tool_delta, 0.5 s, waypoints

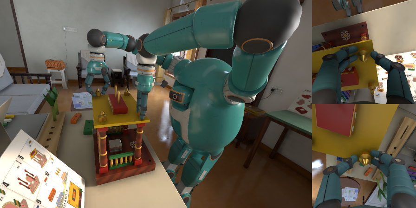R -247 244 655, 0 100 0, -72 0 -69, 31, tips 0 -24 145, 12 23 147, -12 24 147. L -25 244 492, 0 100 0, 14 0 -99, 31, tips 0 25 146, 12 -24 146, -12 -23 146. Base. Camera 539, 5 38 92, 99 -12 0

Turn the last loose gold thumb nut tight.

R501500500500500500476t500509500i500491500m500496500 L499500500500500500476t500493500i500509500m500507500 B500500500
